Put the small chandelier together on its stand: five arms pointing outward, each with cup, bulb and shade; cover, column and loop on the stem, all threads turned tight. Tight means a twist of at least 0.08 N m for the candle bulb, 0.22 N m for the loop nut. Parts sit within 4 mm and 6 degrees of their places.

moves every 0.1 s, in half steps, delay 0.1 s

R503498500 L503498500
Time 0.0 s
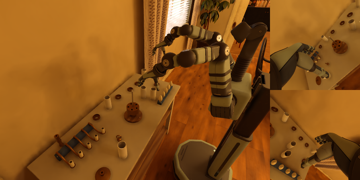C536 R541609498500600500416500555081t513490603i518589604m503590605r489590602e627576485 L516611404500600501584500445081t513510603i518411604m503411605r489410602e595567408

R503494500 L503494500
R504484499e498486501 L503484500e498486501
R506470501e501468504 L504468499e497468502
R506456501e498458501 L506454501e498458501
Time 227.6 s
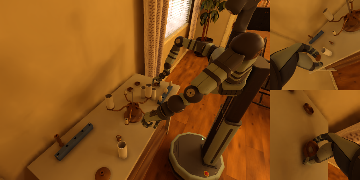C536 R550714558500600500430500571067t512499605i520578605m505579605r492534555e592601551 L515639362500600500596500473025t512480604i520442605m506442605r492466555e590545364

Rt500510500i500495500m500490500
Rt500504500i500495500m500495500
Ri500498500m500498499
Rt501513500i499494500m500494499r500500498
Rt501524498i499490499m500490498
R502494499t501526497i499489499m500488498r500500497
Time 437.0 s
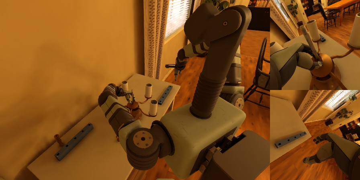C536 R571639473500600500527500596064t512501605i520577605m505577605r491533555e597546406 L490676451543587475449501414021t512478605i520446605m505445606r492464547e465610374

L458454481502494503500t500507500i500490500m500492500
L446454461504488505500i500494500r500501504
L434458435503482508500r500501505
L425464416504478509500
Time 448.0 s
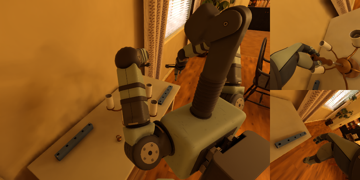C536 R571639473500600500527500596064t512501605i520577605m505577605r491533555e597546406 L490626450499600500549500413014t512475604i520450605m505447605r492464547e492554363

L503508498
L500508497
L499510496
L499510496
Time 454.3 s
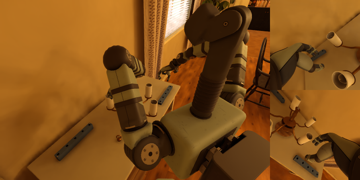C536 R548639466500600500415500553046t513510605i520568605m505568605r491533555e613553411 L467639415500600501596500473038t513486604i520436605m505435605r492466555e484550356

hold
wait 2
R498498497
R496498495 L502500499
hold
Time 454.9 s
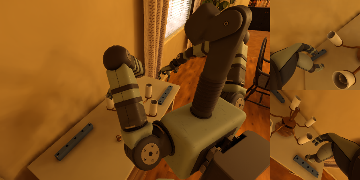C536 R547639466500600500415500553046t513510605i520568605m505568605r491533555e613552411 L467639415500600501596501473038t513486604i520436605m505435605r492466555e484550356

hold
hold
B500500503
B500500510
B500500522
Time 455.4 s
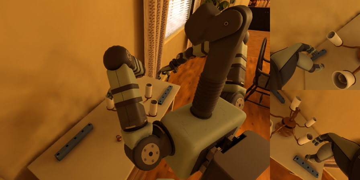C536 R547639465500600500415500553046t513510605i520568605m505568605r491533555e612552412 L467639415500600501596501473038t513486604i520436605m505435605r492466555e484550356

B500500534
B500500544
B500501554
B500501562
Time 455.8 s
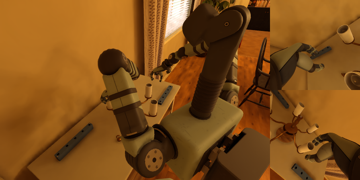C536 R531639463500600500410500544046t513510605i520568605m505568605r491533555e604552416 L457639404500600501599501484038t513486604i520436605m505435605r492466555e481550349

B500501569
B500500574
B500500577
B500500579
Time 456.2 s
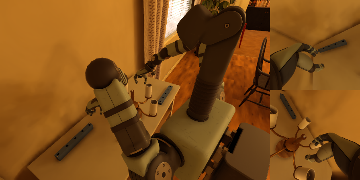C536 R502639454500600500403500524046t513510605i520568605m505568605r491533555e584552423 L442639381500600501600500504038t513486604i520436605m505435605r492466555e477550333

B500501580
B500501579
B500501574
B500500569
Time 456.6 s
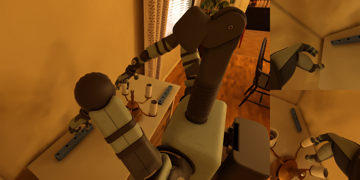C536 R469639435500600500400500498046t513510605i520568605m505568605r491533555e554552426 L430639349499600500595500530038t513486604i520436605m505435605r492466555e477550309

L503498498 B500500563
B500500554
B500501544
B500500534
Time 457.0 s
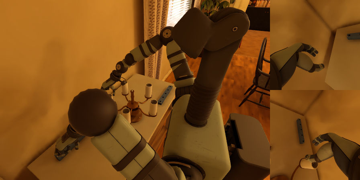C536 R453639420500600500401500483046t513510605i520568605m505568605r491533555e539552424 L428639329499600500590500544038t513486604i520436605m505435605r492466555e479550298

B500500523
B500500511
hold
hold
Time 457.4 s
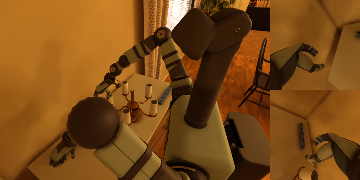C536 R447639414500600500403500477046t513510605i520568605m505568605r491533555e532552423 L427639321499600500587500549038t513486604i520436605m505435605r492466555e481550292

hold
hold
hold
R507490490500490500500
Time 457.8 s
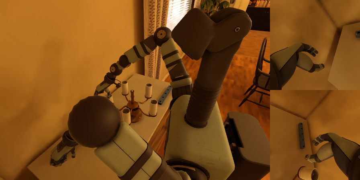C536 R448639414500600500403500477046t513510605i520568605m505568605r491533555e532552423 L427639322499600500587501549038t513486604i520436605m505435605r492466555e481550292

R517480482500478500500
R530474470500462500500
R539476458500444500500
R546490451501426502500
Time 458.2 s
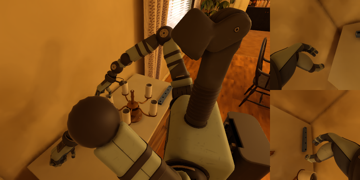C536 R452635410500600499409500458046t513510605i520568605m505568605r491533555e535552423 L427639322499600500587501549038t513486604i520436605m505435605r492466555e481550292

R545512449501414502500
R538548457500408500500
R529580466500404500500
R520602477500404500500
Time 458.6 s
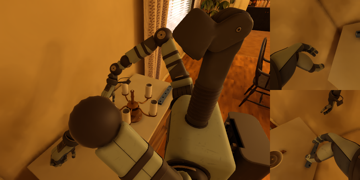C536 R461644400500600500460500408046t513510605i520568605m505568605r491533555e528556424 L428639321499600500587501549038t513486604i520436605m505435605r492466555e481551292

R517614482500404500500
R515618484500406500500
R515618484500406500500
R514616485501406502500
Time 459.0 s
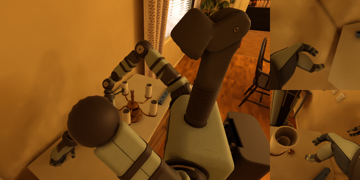C536 R464666397501600500521500402046t513510605i520568605m505568605r491533555e510566420 L427639322499600500587501549038t513486604i520436605m505435605r492466555e481550292

R514612485501408502500
R512600486500420500500
R512580489500436500500
R508554494500456503500
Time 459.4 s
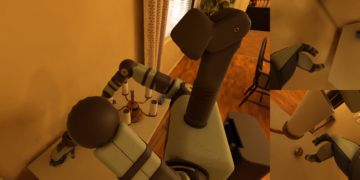C536 R466689394501600500575499433046t513510605i520568605m505568605r491533555e490584404 L427639321499600500587500549038t513486604i520436605m505435605r492466555e481550292

R506530495500472503500
R504514499501486502500
R504506499
R502502499500498500500
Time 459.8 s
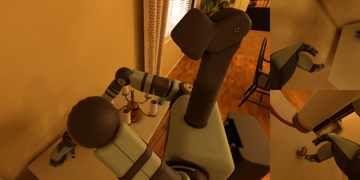C536 R467695394500600500586500449046t513510605i520568605m505568605r491533555e485591397 L427639321499600500587501549038t513486604i520436605m505435605r492466555e481550292

hold
hold
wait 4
R501498502
hold
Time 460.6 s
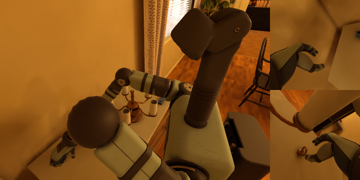C536 R467695394500600500586500449046t513510605i520568605m505568605r491533555e485591396 L427639321499600500587500549038t513486604i520436605m505435605r492466555e481550292

R503500500
hold
hold
R503508498
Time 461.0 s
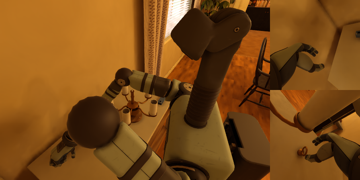C536 R467695394500600500586500449046t513510605i520568605m505568605r491533555e485591397 L427639321499600500587500549038t513486604i520436605m505435605r492466555e481550292

R503520498
R503540498
R502556499
R502564499
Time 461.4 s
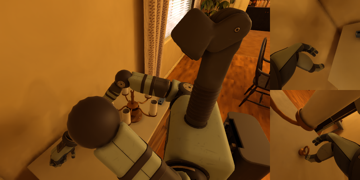C536 R467700394500600500586500449046t513510605i520568605m505568605r491533555e484595397 L427639321499600500587500549038t513486604i520436605m505435605r492466555e481550292

R502560499501500502500
R503544498
R503526498
R503510500
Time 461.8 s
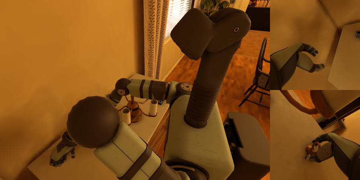C536 R467712394500600500586500449046t513510605i520568605m505568605r491533555e484607397 L427639321499600500587500549038t513486604i520436605m505435605r492466555e481550292

R503502500
hold
hold
hold
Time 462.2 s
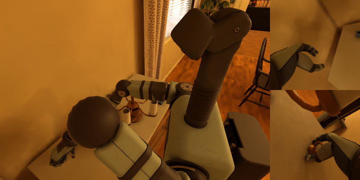C536 R467714394500600500586500449046t513510605i520568605m505568605r491533555e484608397 L427639321499600500587500549038t513486604i520436605m505435605r492466555e481550292

Rt500503500i500497500m500497500
Rt500507500i500493500m500493500
Rt500510500i500490500m500490500
Rt500511500i500489500m500489500
Rt500506500i500494500m500495500
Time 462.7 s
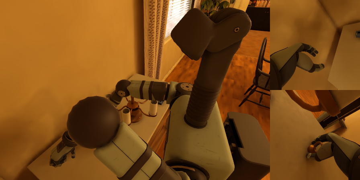C536 R467714394500600500586500449030t513518605i520560606m505560605r491533555e484608397 L427639321499600500587500549038t513486604i520436605m505435605r492466555e481550292

Rt500505499i500497499m500497499r500500499
Rt501510497i500496498m500496498r500500498
Rt501514495i499494498m500494497r500500497
R502492499t501513496m500494498
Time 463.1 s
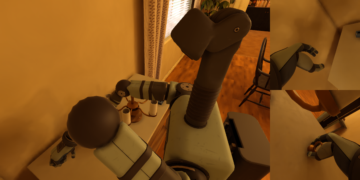C536 R467714394500600500586500449022t513522604i520556605m505557605r491533554e484608397 L427639321499600500587500549038t513486604i520436605m505435605r492466555e481550292

R502482499t501514496i499492498m500492497r500500498
R502464499r500500498
R500442497r500500498
R500416497t501515496r500500498
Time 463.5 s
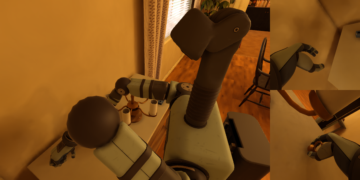C536 R467707394500600500586500449021t513523604i520556605m506556605r491533551e484602396 L427639321499600500587500549038t513486604i520436605m505435605r492466555e481550292

R502392496r500501498e514408505
R503380498r500501498e522402503
R503374498r500501498e528406501
R502372499
